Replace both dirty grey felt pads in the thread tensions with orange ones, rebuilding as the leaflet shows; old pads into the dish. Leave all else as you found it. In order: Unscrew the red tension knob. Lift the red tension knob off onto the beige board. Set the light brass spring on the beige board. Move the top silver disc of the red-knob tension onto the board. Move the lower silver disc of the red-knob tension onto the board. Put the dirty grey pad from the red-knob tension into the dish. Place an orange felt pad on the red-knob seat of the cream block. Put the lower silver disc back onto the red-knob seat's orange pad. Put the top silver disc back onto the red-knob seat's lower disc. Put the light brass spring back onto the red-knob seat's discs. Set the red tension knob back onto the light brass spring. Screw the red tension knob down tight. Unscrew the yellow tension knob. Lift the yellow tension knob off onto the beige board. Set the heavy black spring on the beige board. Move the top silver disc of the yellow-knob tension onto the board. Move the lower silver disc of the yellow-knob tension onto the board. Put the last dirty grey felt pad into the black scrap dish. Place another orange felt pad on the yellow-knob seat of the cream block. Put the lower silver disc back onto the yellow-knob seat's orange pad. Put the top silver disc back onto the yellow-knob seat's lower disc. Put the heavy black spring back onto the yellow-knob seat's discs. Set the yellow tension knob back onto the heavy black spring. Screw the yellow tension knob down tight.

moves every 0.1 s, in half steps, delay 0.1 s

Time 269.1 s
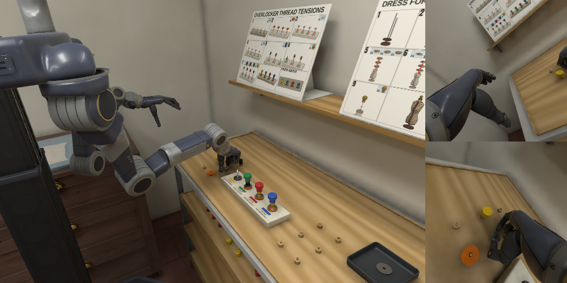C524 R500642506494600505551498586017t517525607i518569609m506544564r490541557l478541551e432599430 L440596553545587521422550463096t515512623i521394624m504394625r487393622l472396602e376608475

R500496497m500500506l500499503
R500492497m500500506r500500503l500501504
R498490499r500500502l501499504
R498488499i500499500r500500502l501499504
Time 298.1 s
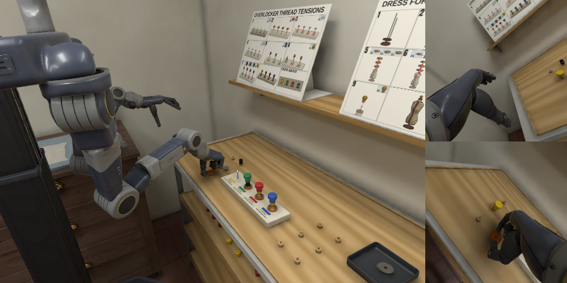C524 R484640498496600507567497574015t517526607i517566608m507545563r490543557l478542551e422606415 L440596553545587521422550463096t515512623i521394624m504394625r487393622l472396602e376608475

R519464484500498500500
R535460469500496500500
R553458453500494500500
R564456447502492501500
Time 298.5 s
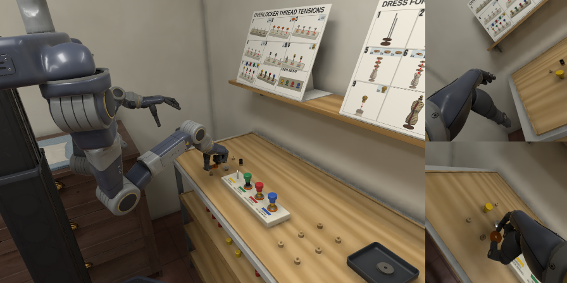C524 R492632492496600507565497576015t517526607i517566608m507545563r490543557l478542551e424605418 L440596553545587521422550463096t515512623i521394624m504394625r487393622l472396602e376608476

R570458444502490501500
R570466444500490500500
R556482453500492500500
R539498467500492500500e521490518
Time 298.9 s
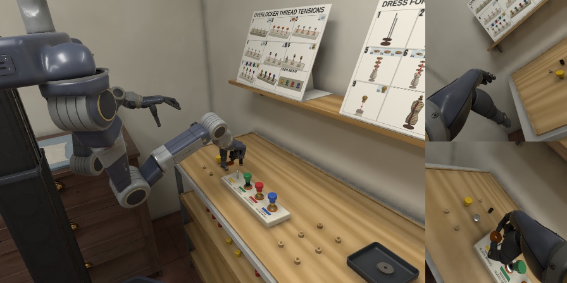C524 R506625481495600507559497581015t517526607i517566608m507545563r490543557l478542551e431603423 L440596553545587521422550463096t515512623i521394624m504394625r487393622l472396602e376608475

R521504481
R509504489498498499500
hold
hold
